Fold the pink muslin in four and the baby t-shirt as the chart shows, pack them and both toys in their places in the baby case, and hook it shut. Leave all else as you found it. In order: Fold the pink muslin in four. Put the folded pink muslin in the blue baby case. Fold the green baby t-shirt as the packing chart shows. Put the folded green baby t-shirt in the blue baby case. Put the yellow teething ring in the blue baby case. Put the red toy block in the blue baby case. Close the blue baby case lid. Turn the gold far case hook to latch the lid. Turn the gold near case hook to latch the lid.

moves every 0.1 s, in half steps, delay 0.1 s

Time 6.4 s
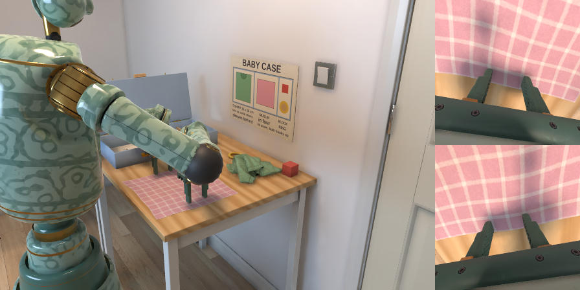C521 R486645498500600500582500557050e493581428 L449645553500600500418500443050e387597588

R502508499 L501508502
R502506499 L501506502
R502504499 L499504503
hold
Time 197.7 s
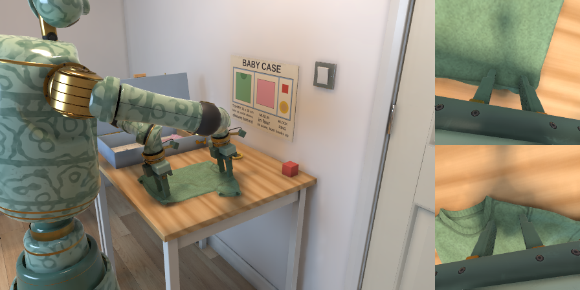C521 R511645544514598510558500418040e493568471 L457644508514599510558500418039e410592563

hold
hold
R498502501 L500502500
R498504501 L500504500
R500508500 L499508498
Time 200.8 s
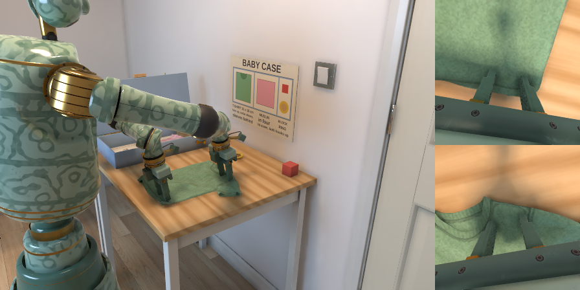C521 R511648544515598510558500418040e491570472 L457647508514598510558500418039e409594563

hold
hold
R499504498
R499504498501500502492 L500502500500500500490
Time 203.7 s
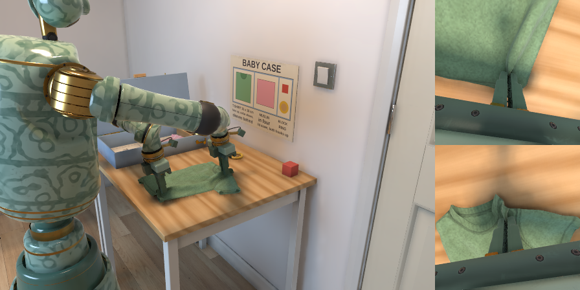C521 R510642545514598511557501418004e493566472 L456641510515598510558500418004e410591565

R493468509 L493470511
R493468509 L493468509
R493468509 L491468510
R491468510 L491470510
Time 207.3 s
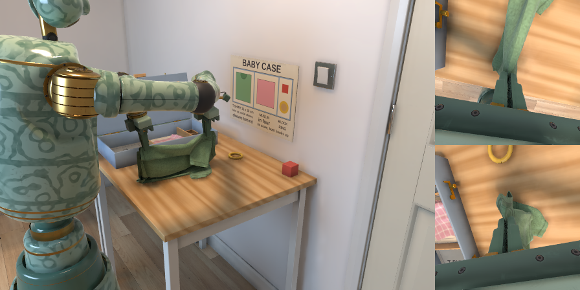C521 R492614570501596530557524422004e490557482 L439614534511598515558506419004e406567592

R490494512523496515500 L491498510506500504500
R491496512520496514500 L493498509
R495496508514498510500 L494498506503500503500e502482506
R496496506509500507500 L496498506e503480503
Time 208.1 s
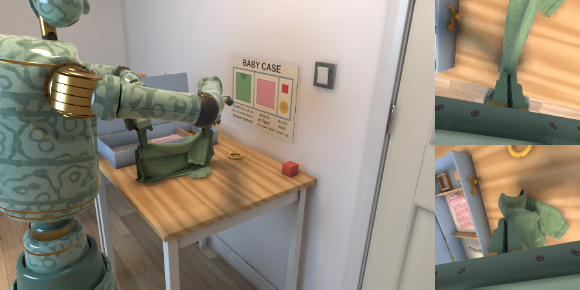C521 R490614573489589544555542428004e491563477 L437614536508598518558510419004e407563594

hold
R497498499
hold
hold
hold
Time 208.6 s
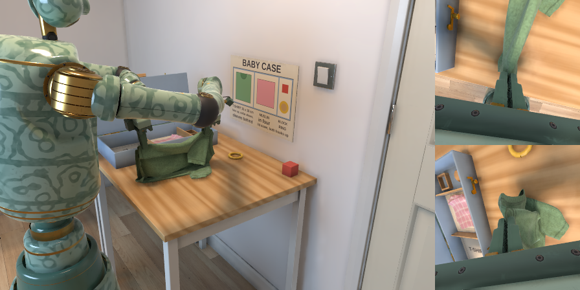C521 R490614573489589544555542428004e491563477 L437614536508598518558510419004e407563594

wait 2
R498504501 L498502501502500499500
R497510503 L497506503
R495516504 L494514506503500501500
R495520504 L493518509503500503500
R497522503 L494518506
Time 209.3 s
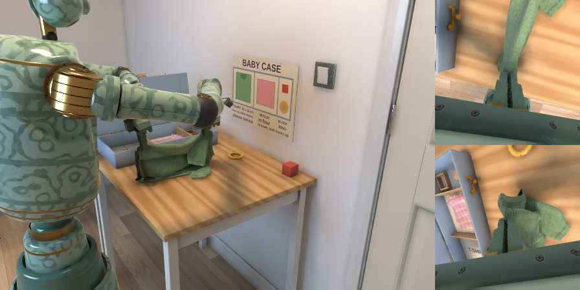C521 R490616573489589544555542428004e490564477 L437615537508598519558511419004e406564594

R499520503 L497516503503500501500
R501514497 L499514498503500503500
R505510490e499514492 L505510492505500502500
R512508481 L512508481
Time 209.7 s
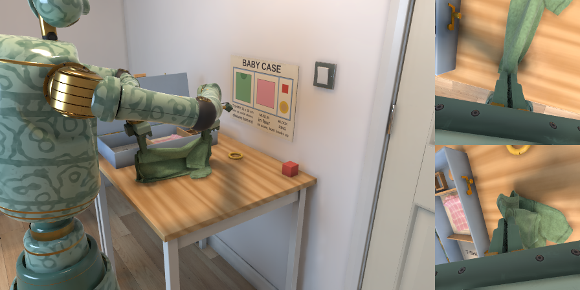C521 R490620573490589544555542428004e490567477 L436619538506597522558515420004e407566592

R516508475 L516508475503498501500
R518508474 L516508473
R516508475 L518508474503500501500e521510471
R516510475 L516510475
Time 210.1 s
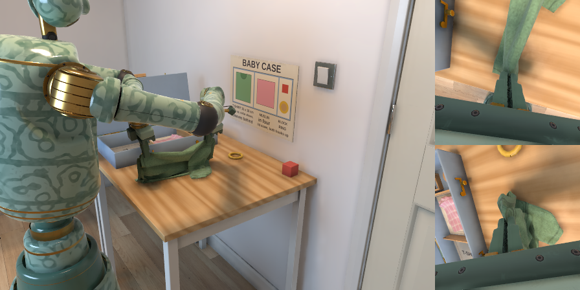C521 R493622569489589544555542428004e491569472 L440621533504597524558517420004e412566587

R513512478 L515510476503500501500
R515512477497500499500 L513512478
R513512478 L513512478503500501500
R513514478497500499500 L513514478
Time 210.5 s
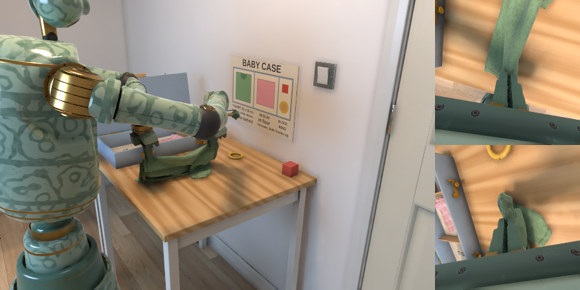C521 R497625564490590543555541428004e493570469 L443624528503597525558519421004e415568581

R513516478497500499500 L513514478
R513516478497500499500 L513516478
R514514480497500497500 L514516480503500501500e507518472
R514514480497500497500 L513516478
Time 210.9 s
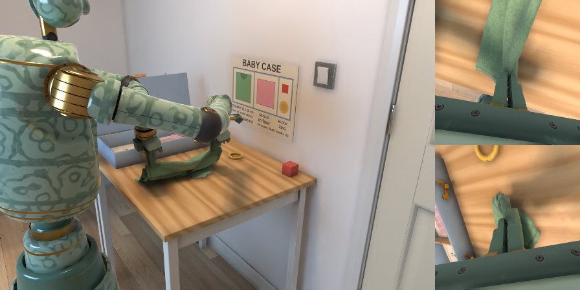C521 R499628560491590542556540427004e493571466 L446627524503597526558520421004e417570577

R512516481497502497500 L511514479
R512518481 L512516481
R512518481497500497500 L512518481
R512518481497500497500 L512518481
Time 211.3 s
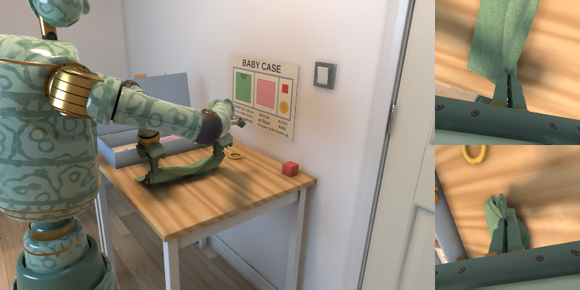C521 R503632555493591540556537426004e494572463 L449631520502596527558521421004e419574570

R512518481495500498500 L512518481
R511518483495500498500 L510518481
R511518483495500498500 L509518484
R509518484497500497500 L509518484
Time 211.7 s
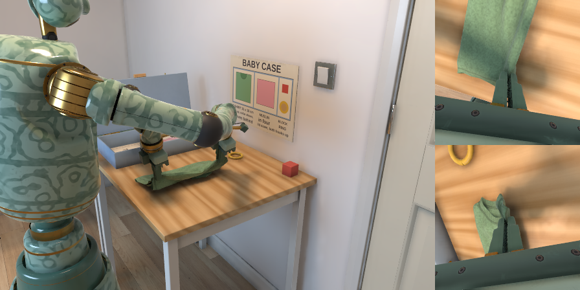C521 R505635552494593537557534425004e494572462 L451634516502596527558521421004e419576567

R510518486497502497500 L510516486
R509516488497502497500 L508514487
R507514489497500497500 L506514487e496520484
R507514489497500497500 L507514489e495520485
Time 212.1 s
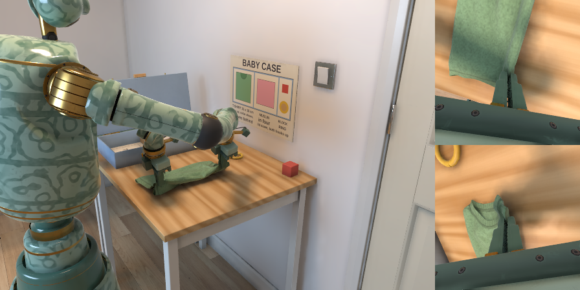C521 R507640549497594535557530423004e494573461 L453638513502596527558521421004e419580562

R507514489497500497500 L509514488
R507512489 L507514489
R507512489497500499500 L505514490
R505512490497500499500 L505512492
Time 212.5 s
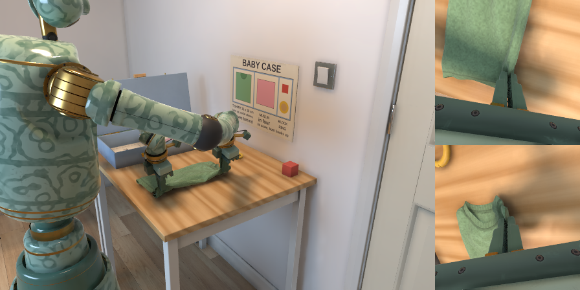C521 R508642547498594533557528423004e493574461 L455641511502596527558521421004e418582559

R504510492497500499500 L505508492
R502506495 L502504495
R501502497 L501502496
R500502500499500498500 L499502498
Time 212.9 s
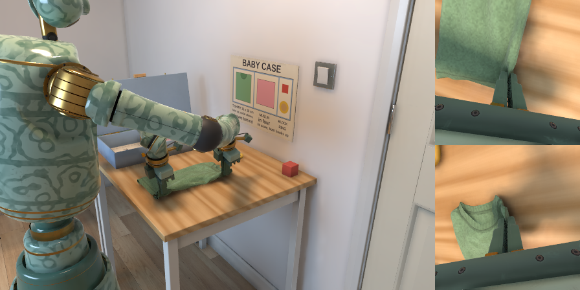C521 R510644545499595531557527423004e493575460 L456643510502596527558521421004e418584557

R500500500
hold
hold
hold
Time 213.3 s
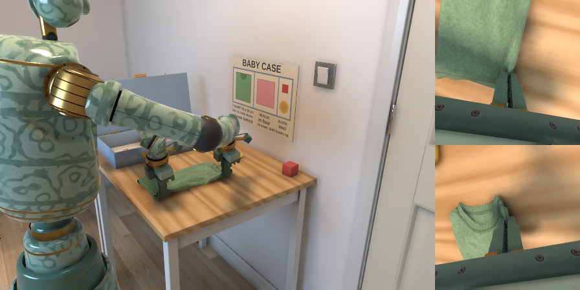C521 R510645545499595531558526423004e493575461 L456644510502596527558521421004e418584557

R499498498500500500510 L500500500499500498510
R499498498498500501511 L500498500499500498511
R499498498497502499500 L499498498497500499500
R500498500497502497507 L499498498497500499507
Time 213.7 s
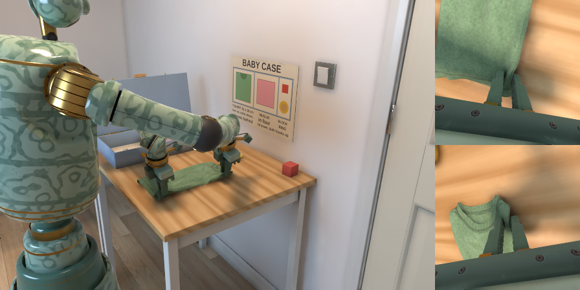C521 R510645545500595530557525422015e493574461 L456643509503596526558520421015e418584557

R499498498497500497500 L499498498497500499500
R501498497 L501498497497502497500
R502498495497500497500 L502498495495502498500
R505498492495500498504 L505498492495500498504
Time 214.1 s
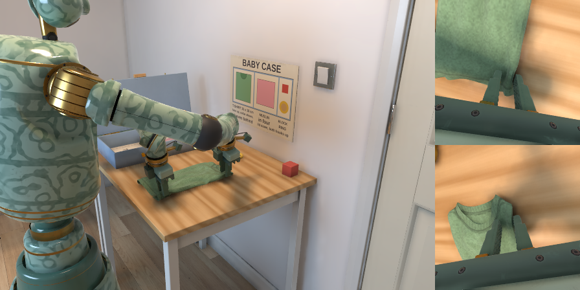C521 R510644544501596528558522421022e493574461 L457643509505597524558517420022e417584558

R507496489494500496500 L506496487494500496500
R510494486494502496500 L509494484494500496500
R511492483494502496500 L511492483494500496500
R511494483495500498504 L511492483494500496504
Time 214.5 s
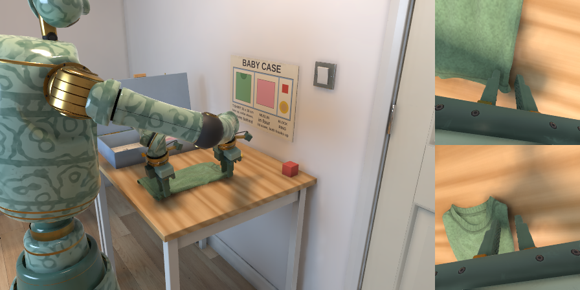C521 R512643542504597524558517420026e494572461 L459642506507598520558512420026e418585557

R508492487495500498500 L510492486494502494500
R507490489495500498500 L507492489494502494500
R504486492497500497500 L504488492494500496500
R502484495497500497500 L502484495495500498500
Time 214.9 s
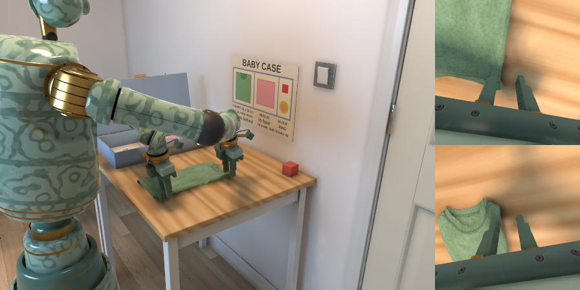C521 R514642540506598521558514420030e495570460 L460641504511598515558506419030e417585557

R501480496 L501478497495500498500
R501476496497500499500 L499476498495502498500
R501474497497500497500 L499474498494502496500
R501474497497502497503 L499476498494500496500
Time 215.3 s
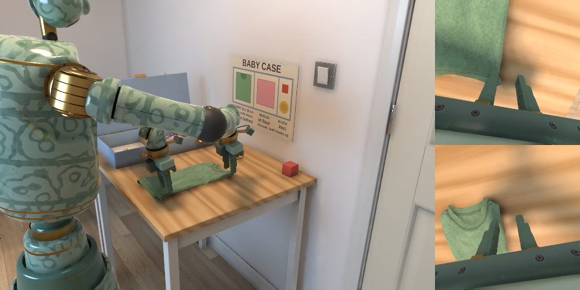C521 R514637539508598519558511419030e496567459 L461636503513598511557502418030e418583560

R501476496498504501500 L499478503497504497500
R500478494499506503500 L496480508498510501503
R498478490499508504500 L492480518499514503500
R496478489499510504500 L487480528499516503500
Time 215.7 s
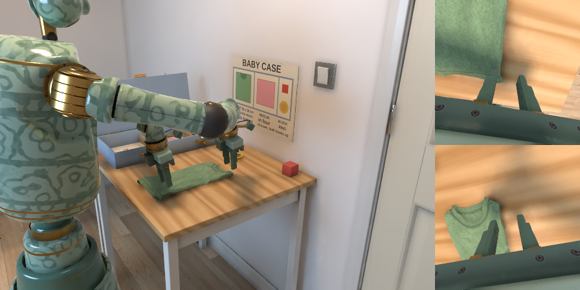C521 R514632538507598518555511417033e497564458 L460632505514599508552500415033e417582564

R495478485499514504500 L485480535498518501500
R494478483500516506503 L483480542498520501503e478500546
R493478481500516506500 L481482547499522503500e474500552
R491478482498518507505 L479482552499522503500e472498553
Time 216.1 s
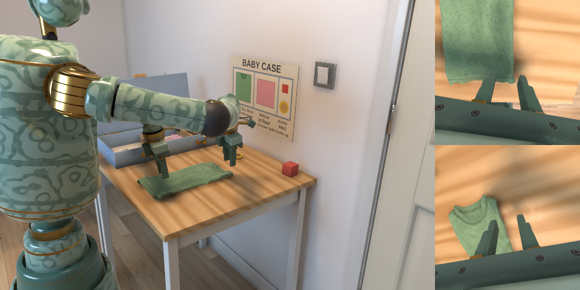C521 R513628534505598518545513412036e499562455 L456627514515599505540499408036e413581573

R489482483499518509500 L479484554499522503500e470498553
R491482480499520509500 L479486554499524503503
R490486478499520509500 L481488554499524503500
R489486481501520508500 L483488553497524503500
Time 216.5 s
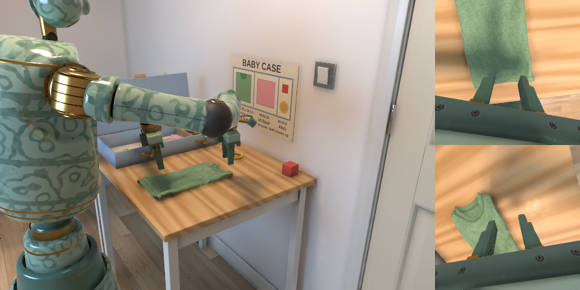C521 R511624530502599516531515406038e499561451 L452624525514599501523498403039e406581584

R487492481501522508500 L484492550497524503500
R487494481499522509503 L487496545499524503500
R487498481499522509500 L490498542499524503500e465510526
R483498483499526509500 L495500544498524501503
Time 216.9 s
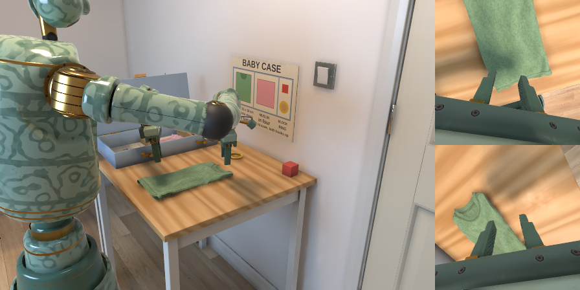C521 R509623526499599517515517402041e500562447 L449623535512599497506496400039e398581592

R481500482497530510500 L498500547497526499500
R480500480495532510500 L499500549497530499500
R477500478495534510500 L501500551497532499500
R477498477496536512503 L503500550496532499500
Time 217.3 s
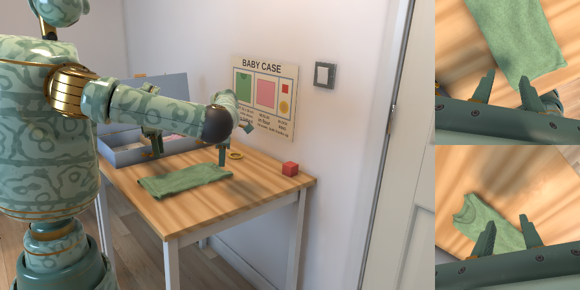C521 R505623522496599515491514401041e499563443 L449623545512599492485494401042e390583597

R477498477498534511500 L502498548496530499500
R477500478498532511500 L504498545497528499503
R479500482497530510500 L504500541497524499500
R482500485496524508500 L503500533497520499500
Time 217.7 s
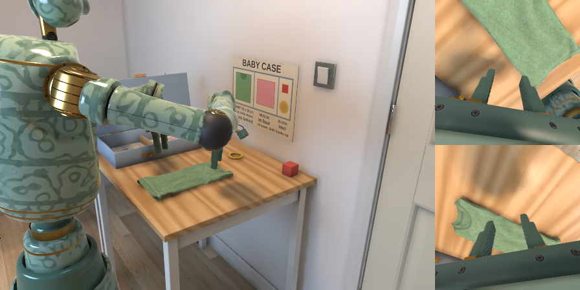C521 R500623518491599515466511406044e499565439 L450623555511599487465492407045e384583600

R488500490498518505500 L502500523499516498500
R493498492499512504500 L501498515500510500500
L500500506500504500500
hold
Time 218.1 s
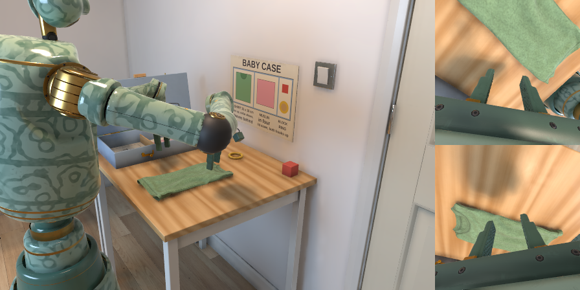C521 R499623516490598515457509410044e499566437 L450623559510598486458491410045e383583601

R498500501 L500500500
L500498500
R498500501500500500503 L500498500500500500503
R496502501500502500500 L501500497500502500500
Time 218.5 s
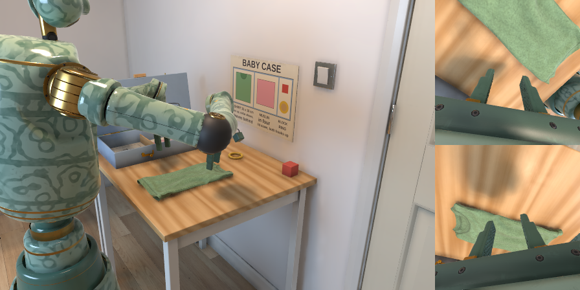C521 R498623517490598515457509410044e499566437 L450623559510598486458491410048e383583601

R492504503500504500505 L503504497502504499500
R489508504498508501500 L506510494501508497500
R484512508499512503500 L508514493501512497500
R478518510499516503500 L512516491501516497500
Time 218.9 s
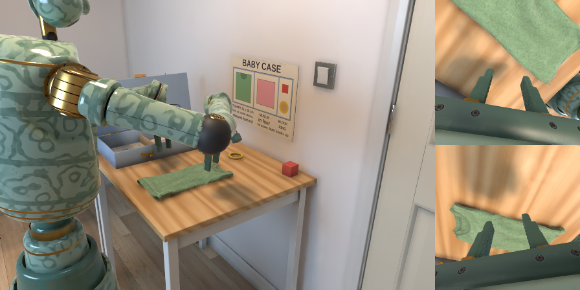C521 R496625518490598514452508412049e498568438 L452625558510598486453492412048e384585599

R477520513499518503503 L515518488501518497504e510522480
R473522514499520503500 L517522488501520496500
R471524515499522504500 L519526487501522496500
R470526517499522504500 L519526487502522495500
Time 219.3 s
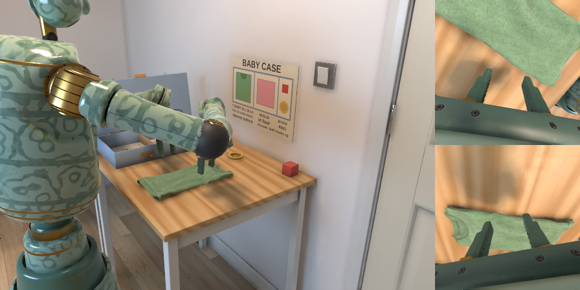C521 R491630520490598515440506420052e497572441 L455630556510598485440494420052e386589595

R468526518498522505503 L520526484502522495503
R470526517497522503500 L521526486502522495500
R469526515499522504500 L519524487502522495500
R473524514499522504500 L517522488502522495500
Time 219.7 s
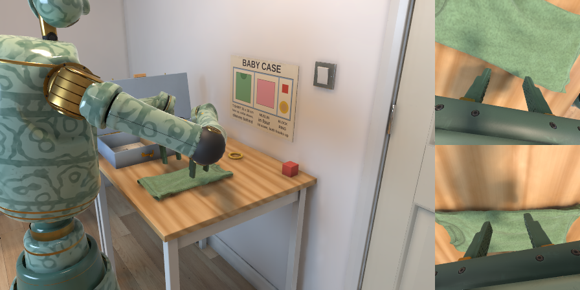C521 R485636524489598515428503431055e494577444 L460636553511598485428497431055e388592591

R475520513499520503504 L517520488501520497504
R479518512499516503500 L514518491501516497500
R480516509499512503500 L512516491501512497500
R485512505499510503500 L506512494501510497500
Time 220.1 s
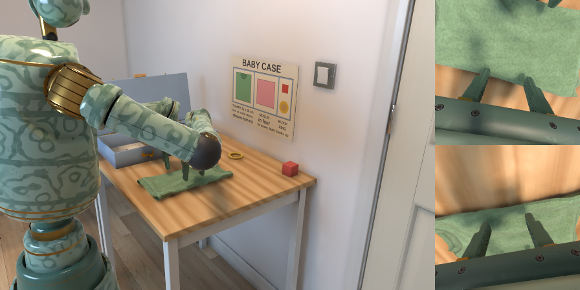C521 R481640526489598516421501439059e493581446 L462640551511598485421499439059e390594588

R491506503 L504506494
R497502503500504500500
R498500501
hold
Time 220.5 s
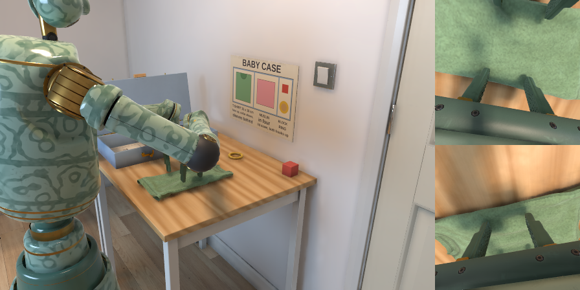C521 R479641527489598515418500443059e492582447 L463641550511598484418500442059e391594586

hold
R500502500 L500502500500502500500
R500506500 L498506501
R499510498 L498510501
R499514498 L499512503
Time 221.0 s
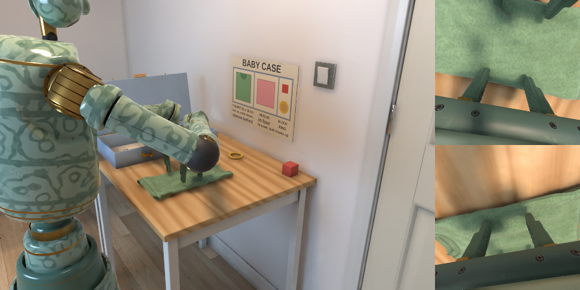C521 R479642527489598515418500443059e491583447 L463642550511598484418500443059e391595586

R499516498 L499512503
R499516498 L499512503
R501514497 L499512503
R502508499 L498508501
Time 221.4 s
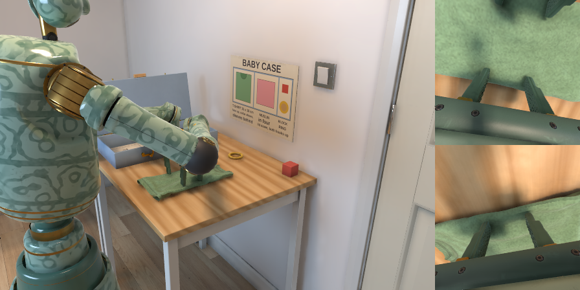C521 R479645527489598515418500443059e490585447 L463645551511598484418500443059e390596585

R500504500
hold
L500500500
hold
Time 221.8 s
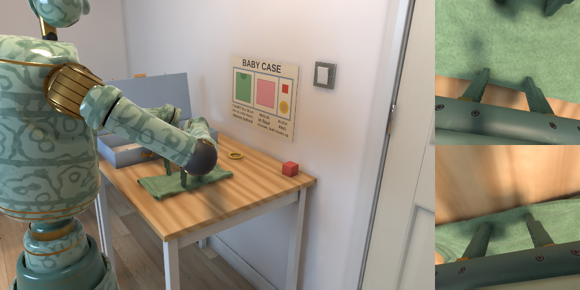C521 R479646527489598515418500443059e490585447 L463645551511598484418500443059e390596585

hold
hold
R500502500 L499502498
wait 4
L498500501
R499502498 L498502501
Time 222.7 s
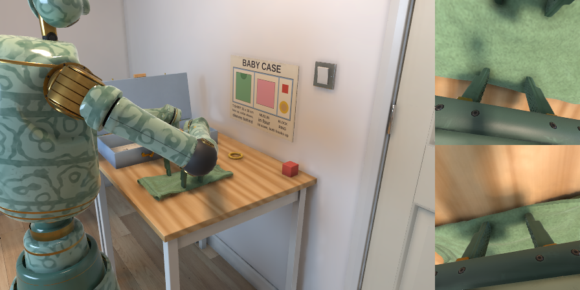C521 R479647527489598515418500443059e490585447 L463646551511598484418500443059e390596585

hold
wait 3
R498500501 L500500500
R498502501 L500502500
hold
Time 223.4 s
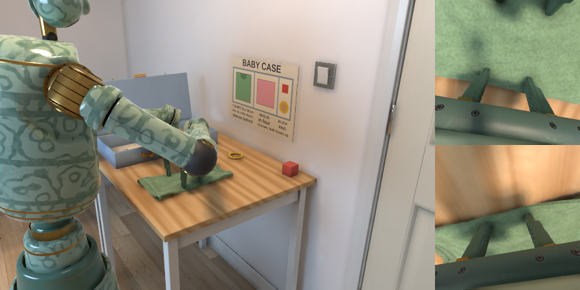C521 R479647527489598515418500443059e490585447 L463646551511598484418500443059e390596585

hold
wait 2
R500500500 L500502500
R500502500
hold
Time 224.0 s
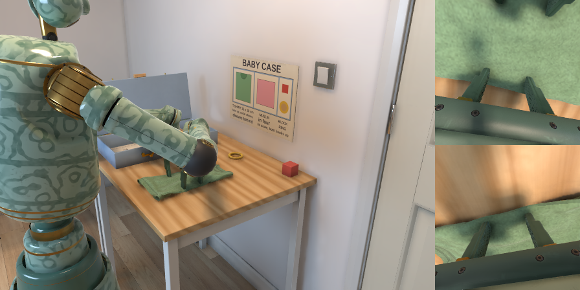C521 R479648527489598515418500443059e490585447 L463647551511598484418500443059e390597585

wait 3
R500502500 L498502501
L498504501
hold
hold
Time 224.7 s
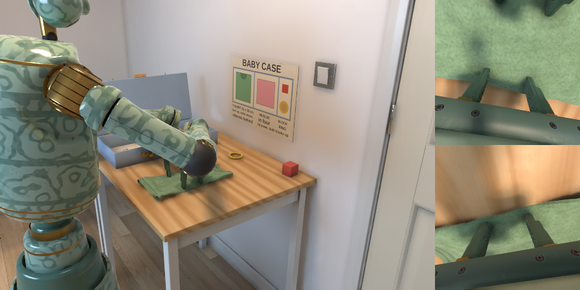C521 R479648527489598515418500443059e490586447 L463647551511598484418500443059e390597585

L500502500
R500502500
L500504500
R499504498
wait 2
R500502500500500500493 L500504500500500500492
hold
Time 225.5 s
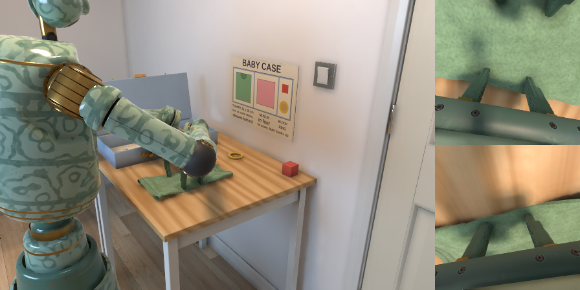C521 R479648527489598516418500443054e490586447 L463647551511598485418500443051e390597585

hold
L497504499
R500504500500500500490 L497504499500498500491
hold
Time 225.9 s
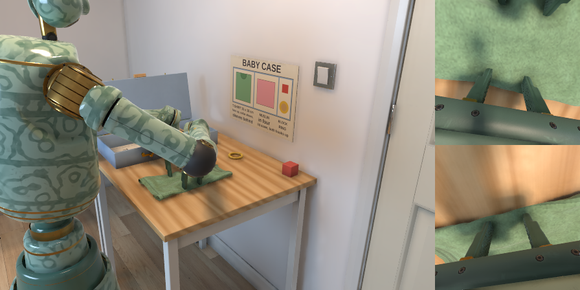C521 R479648527489598515418500443042e490586447 L463647551511598485418501442042e390597585

hold
hold
R500502500500500500492 L500504500500502500492
hold
hold
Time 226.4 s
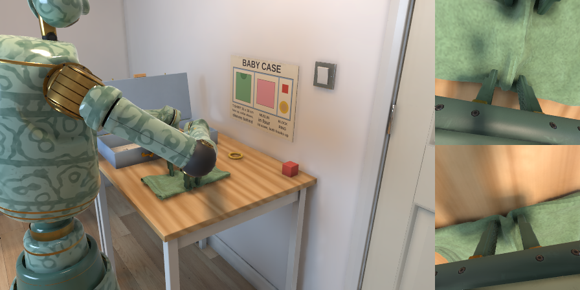C521 R479648527488598515418499443034e490586447 L463647551512598485418501443034e389597585

hold
R500504500500500500490 L499504498499500503490
R500504500500500500490 L499504498499500503490
L497504499500500500500
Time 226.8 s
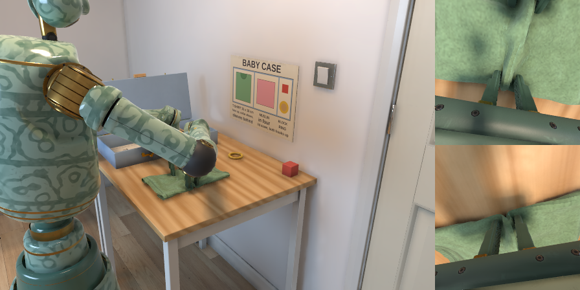C521 R479648527488598515418499443024e490586447 L463647551511598484418500443024e390597585

hold
R499502498501500497492 L499504498500498500492
hold
R500504500500500500500
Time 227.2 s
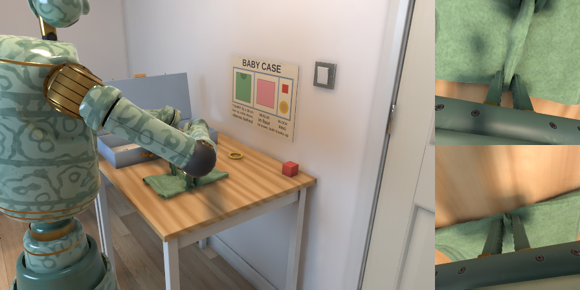C521 R479648527489598516418501443017e490586447 L463647551511598485419501442017e390597585

R500504500
R500504500500500500492 L498504501498502501492
hold
L499506498500500500500
